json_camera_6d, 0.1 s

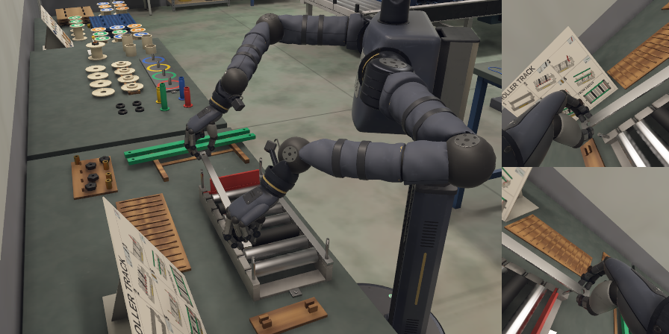R -136 -39 1454, 2 87 49, -96 16 -25, 14, tips 14 31 124, 24 60 126, 6 60 125, -10 43 56, -22 42 50. L -11 156 1098, 2 87 49, 95 -16 25, 14, tips 14 -32 124, 23 -61 126, 6 -61 125, -10 -43 56, -22 -42 50. Base. Camera 830, -2 -87 -49
{"right": {"position": [-0.136, -0.039, 1.454], "rotation": [0.295, 0.463, -0.836, -0.955, 0.162, -0.247], "gripper": 0.014, "thumb": [0.014, 0.031, 0.124], "index": [0.024, 0.060, 0.126], "middle": [0.006, 0.060, 0.125], "ring": [-0.010, 0.043, 0.056], "little": [-0.022, 0.042, 0.050]}, "left": {"position": [-0.011, 0.156, 1.098], "rotation": [-0.297, -0.461, 0.836, 0.955, -0.158, 0.252], "gripper": 0.014, "thumb": [0.014, -0.032, 0.124], "index": [0.023, -0.061, 0.126], "middle": [0.006, -0.061, 0.125], "ring": [-0.010, -0.043, 0.056], "little": [-0.022, -0.042, 0.050]}, "base": [0.000, 0.000, 0.000]}

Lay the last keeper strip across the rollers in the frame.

{"right": {"position": [-0.139, -0.021, 1.457], "rotation": [0.348, 0.452, -0.822, -0.937, 0.182, -0.297], "gripper": 0.000, "thumb": [0.014, 0.043, 0.121], "index": [0.022, 0.053, 0.123], "middle": [0.006, 0.055, 0.123], "ring": [-0.010, 0.043, 0.056], "little": [-0.021, 0.042, 0.051]}, "left": {"position": [0.007, 0.171, 1.107], "rotation": [-0.347, -0.450, 0.823, 0.938, -0.182, 0.296], "gripper": 0.001, "thumb": [0.015, -0.044, 0.121], "index": [0.022, -0.054, 0.124], "middle": [0.006, -0.057, 0.123], "ring": [-0.011, -0.043, 0.055], "little": [-0.021, -0.041, 0.051]}, "base": [0.000, 0.000, 0.000]}
